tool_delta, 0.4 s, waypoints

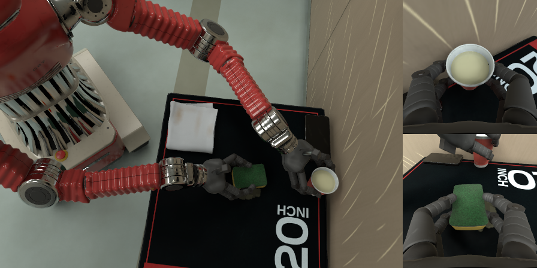R 131 993 265, 86 50 10, 11 1 -99, 47, tips 18 -32 147, 18 31 147, -18 29 146, -18 -33 147. L 336 966 246, 66 55 -51, -61 0 -79, 59, tips 18 38 147, 18 -37 147, -18 -35 147, -18 35 147. Camera 1427, 0 93 38, 100 0 0

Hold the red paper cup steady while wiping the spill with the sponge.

R495544492500500500501t500500500i500500500m500496499r500505500 L499500501500499499485t500498500i500504500m500501500r500499500
